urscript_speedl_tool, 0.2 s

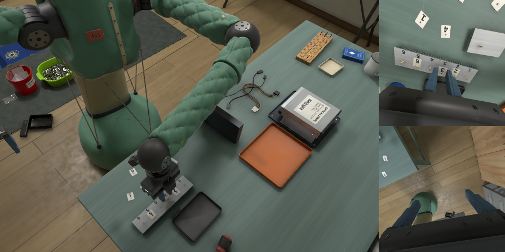R -482 671 378, 0 100 0, -82 0 -57, 110. L -50 872 376, 10 99 -9, 65 0 76, 20. Camera 919, 2 81 59, 100 -3 0

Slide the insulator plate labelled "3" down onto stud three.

speedl(in_tool([0.000, 0.000, 0.000, 0.00, 0.00, 0.00]), a=5) # right
rq_move(0) # right
speedl(in_tool([-0.025, 0.008, 0.023, 0.02, 0.00, 0.19]), a=5) # left
rq_move(212) # left
